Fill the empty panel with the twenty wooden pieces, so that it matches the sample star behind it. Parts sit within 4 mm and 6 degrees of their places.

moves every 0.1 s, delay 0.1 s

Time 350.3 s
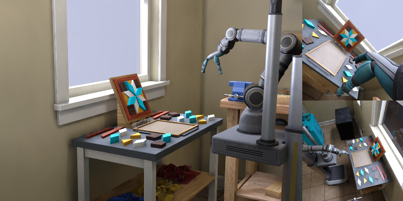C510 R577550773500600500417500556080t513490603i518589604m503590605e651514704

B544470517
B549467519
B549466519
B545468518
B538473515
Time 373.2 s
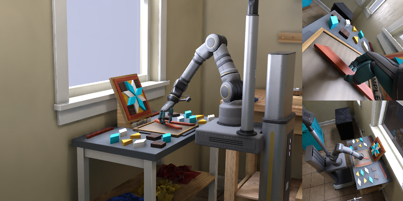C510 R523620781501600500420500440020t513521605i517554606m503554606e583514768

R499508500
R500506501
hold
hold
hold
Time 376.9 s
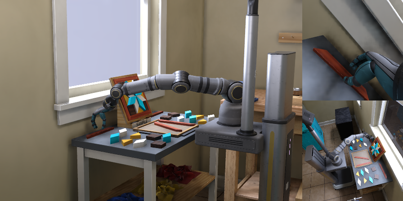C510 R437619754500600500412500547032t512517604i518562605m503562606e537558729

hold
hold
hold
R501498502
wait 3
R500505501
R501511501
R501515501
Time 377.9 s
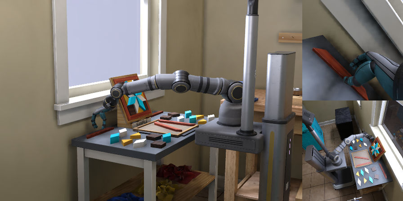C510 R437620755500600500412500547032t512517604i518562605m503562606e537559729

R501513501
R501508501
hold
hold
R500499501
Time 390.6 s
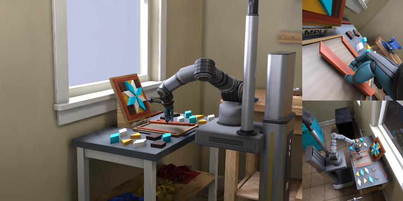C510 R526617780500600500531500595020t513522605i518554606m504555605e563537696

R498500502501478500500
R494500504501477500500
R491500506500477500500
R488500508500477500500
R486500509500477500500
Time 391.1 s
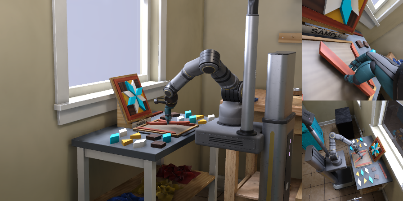C510 R524617781500600500495500600020t513522605i518554606m504555605e566528701

R484499510500477500500
R483499511499478500500
R482500512499478501500
R482500512500478501500
R481499511500477501500
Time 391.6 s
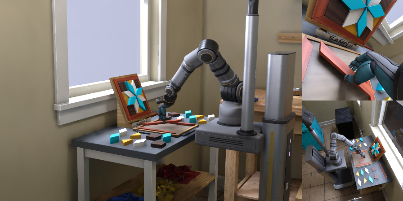C510 R515618786500600500456500590020t513522605i518554606m504555605e566518718

R481499511500477500500
R481499511500477500500
R481499512500477500500
R481499512499478501500
R482499511499479501500
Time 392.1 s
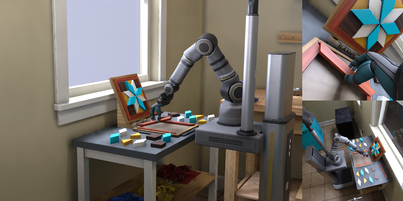C510 R507618791501600500427500568020t513522605i518554606m504555605e568513741

R484499510499481501500
R487500507500484500500
R491502505499489500500
R495502502499494500500
R498502501
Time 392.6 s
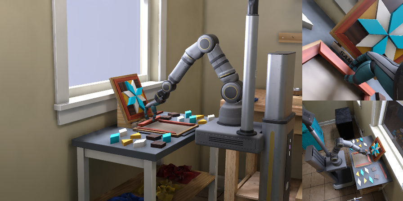C510 R501618794500600500413500550020t513522605i518554606m504555605e572514756

hold
hold
hold
hold
Rt502505499i499495498m499500500
hold
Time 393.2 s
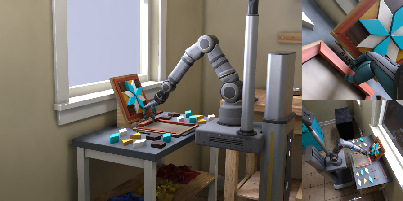C510 R501618794500600500413500550020t513522605i518554606m504555605e572514757

hold
R497500503500501502500
R494500505499502503500
R494502504
R497504502
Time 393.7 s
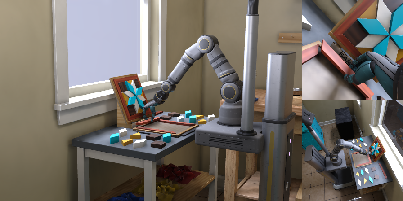C510 R499618795498600499414499551020t513522605i518554605m503555605e571515758

R499506500
R500506500
R502505499t500505499m501499500
R504503498501500501500
R505503498503500505500
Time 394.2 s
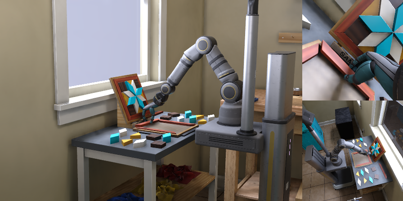C510 R499621794497600499414498551020t513522605i518554605m504555605e570516758

R504503498505500509500
R502503500505500508500
R499501501
hold
R499500501
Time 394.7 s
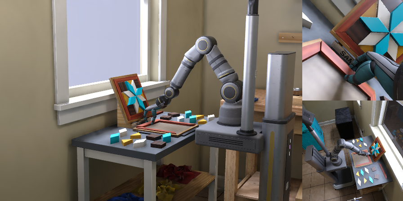C510 R500622794489599505415488551020t513521605i518553605m504555605e569516758

hold
hold
Rt500503500i500498500
R500501501t500501500i500501500
Rt500499500m500501500
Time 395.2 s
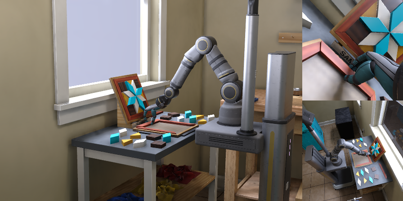C510 R500622794489599505415488551021t512520605i518554606m504555605e569516758

Rt500499500i500502500m500502500
Rt500498500i500502500m500503500
R500499502499500499500t500497500i500503500m500504500
R503493508497500494500t500496500i500507500m500505500
R509486517495500489500
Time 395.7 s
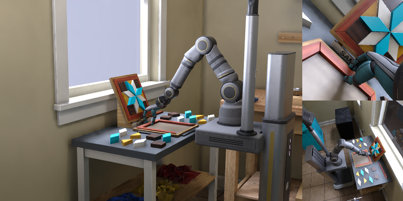C510 R500622795491600503414490551029t512517605i518558605m504560605e570516758

R518486531496500490500t500499500
R526491543498499495500
R531497550
R532498551
R531499551499499500500
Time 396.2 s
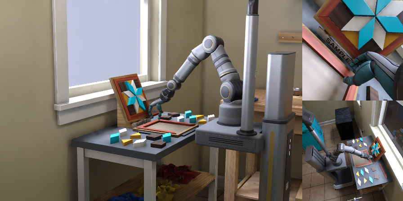C510 R513618815500600500413500550033t512516605i518562606m504562605e583517772

R530499552
R525500554500499500500
R518500556
R504500557500499500500
R492500556500499500500
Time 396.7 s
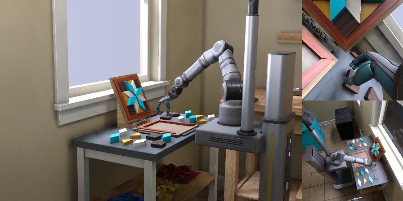C510 R521618838500600500413500549033t512516605i518562606m504562605e595527787

R480500554500498501500
R472500550
R470501545
R471501539501499500500
R477503529
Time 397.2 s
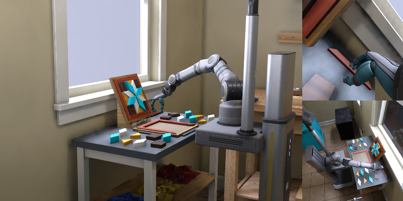C510 R509618862500600499411500546033t512516605i518562606m504562605e586547798

R484504520
R490503510
R495501504
R498500501
hold
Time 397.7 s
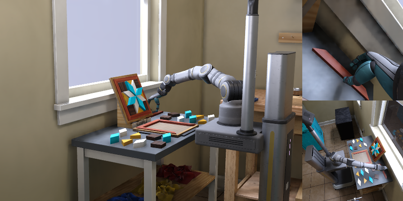C510 R505619866499600500411500546033t512516605i518562606m504562605e579556798

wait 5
R500499499
hold
hold
hold
R500506499
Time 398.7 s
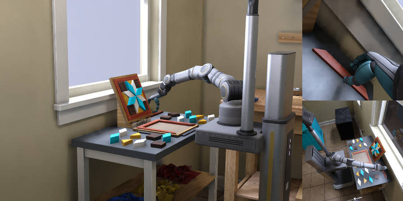C510 R505619866499600500411500546033t512516605i518562606m504562605e579555798

R500512499500499499500
R500515499
R500513500
hold
R500503500
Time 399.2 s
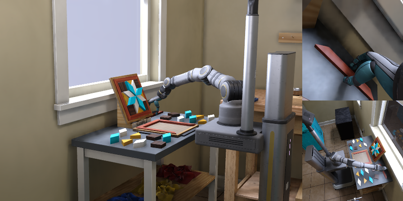C510 R505625866500600500411500545033t512516605i518562606m504562605e579558798

hold
hold
R500500500t501507500i500494500m500496501
hold
Rt500507500i500494500m500495500
Rt500506500i500494500m500494500
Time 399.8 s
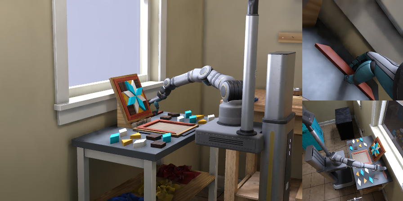C510 R505625866500600500411500546022t513522605i518557606m504558606e579558798

Rt500501500i500496500m500494500
Rt500503499i500498499m500499499
Rt500507498i500497499
hold
R501493500501500500500
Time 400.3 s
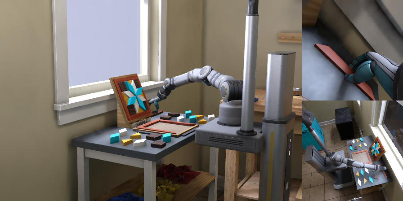C510 R505625866500600500411500546020t512523605i518556606m504557605e579558798

R504480499t501505499m500498500
R515474496501501500500
R534478490
R547487480
R550494469500501500500
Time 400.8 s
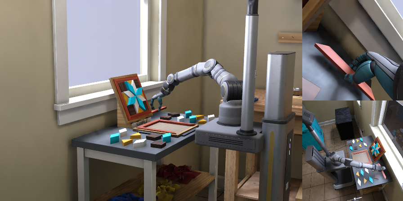C510 R518616861500600501411499547020t513523605i518556606m504556606e589544797

R539498456
R525500446499501500500
R512500439
R503500437
R498500436
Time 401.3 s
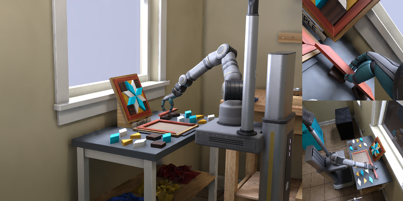C510 R527616839500600502412499548020t513523605i518556606m504556606e600525786

R495500436
R493500436499501500500
R491500437
R491500438
R491500438
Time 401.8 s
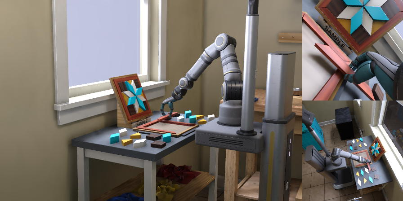C510 R524616809499600501413499549020t513523605i518556606m504556606e594513769

R492500440
R492500444
R493499454
R495499465
R497499478
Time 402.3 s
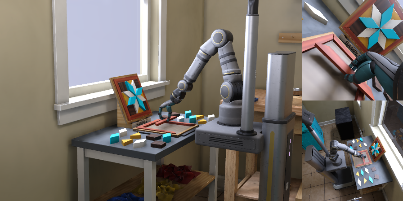C510 R521616786499600501413499549020t513523605i518556606m504556606e588507753

R498500489
hold
hold
R500500501
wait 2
R500500501
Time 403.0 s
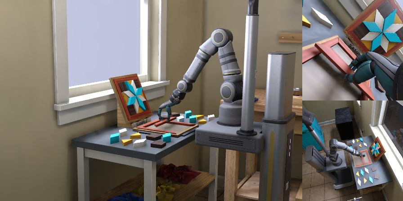C510 R521616783500600501413499548020t513523605i518556606m504556606e587507751

hold
R500501501
hold
R500500501
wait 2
B496500500
B484500500
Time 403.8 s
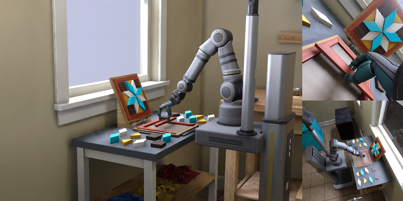C510 R521617783500600501413500548020t513523605i518556606m504556606e587507751

B468500501
B454501501
B447501501
B448501501
B457500501
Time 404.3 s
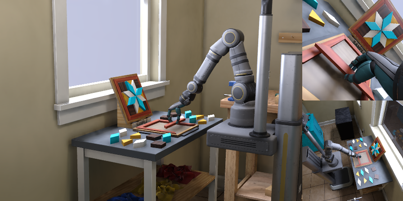C510 R538616772500600501412499548020t513523605i518556606m504556606e606507740

B471500501
B487500501
hold
hold
hold
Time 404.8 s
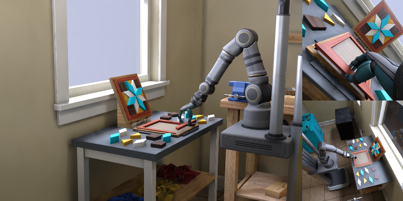C510 R546617767500600501412499548020t513523605i518556606m504556606e613507736

hold
hold
hold
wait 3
R500504501
R501508501501501501500
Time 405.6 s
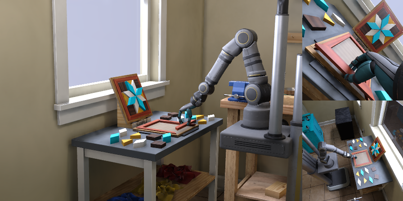C510 R547617767500600501412499548020t513523605i518556606m504556606e613507736

R501511501
R500510500
R498507501
R496504502499500499500
R496503504497501495500
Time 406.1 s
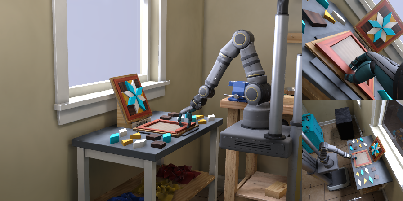C510 R546621768500600501413499549020t513523605i518556606m504556606e610509739

R496504503495500491500
R499503501495500492500
R501502499
hold
hold
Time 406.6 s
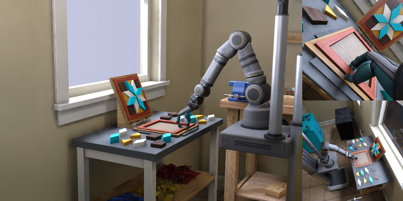C510 R546622768508600496413509549020t513523605i518556606m504556606e607509738

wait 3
R501499500
hold
Ri499495499m500497499
hold
hold
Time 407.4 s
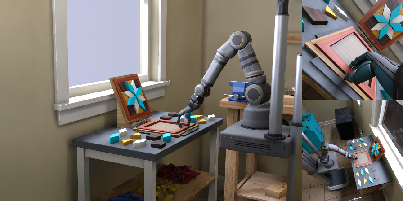C510 R546622768508600496413509549020t513523605i517556606m504556606e607509738

R500501500t500502499i500498499m500499499
Rt500501500i501500500m500501500
Rt500499500i500501500
Rt500498500i500502500m500502500
Rt500497500i500502500m500502500
R501499502500500501500t500496500i500503500m500503500
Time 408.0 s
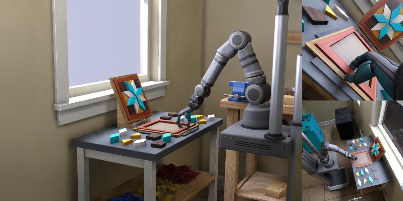C510 R546622768508600496413509549023t513522605i518558606m504559606e607509738

R503489507502500504500t500490500i500508500m500508500
R506478515504501508500t500488500i500509500m500509500
R511476531504502507500t500492500m500506500
R516482546502503504500t500497500
R519490557501504501500
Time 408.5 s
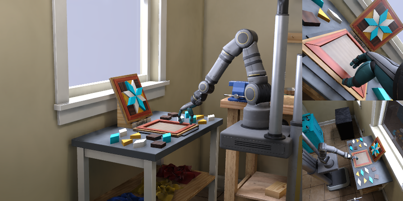C510 R549615777500600500414500551044t513511605i518567606m504567606e616508741

R521496561500505500500
R521499561500505500500
R520500561500504500500
R520500561500504500500
R520500561500504500500
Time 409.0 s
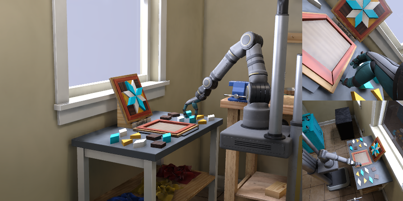C510 R558614805500600500417500556044t513511605i518568606m504567606e625513756

R521500560500505500500
R521500560501504500500
R520500560501504500500
R519500559501504500500
R518502555500504500500
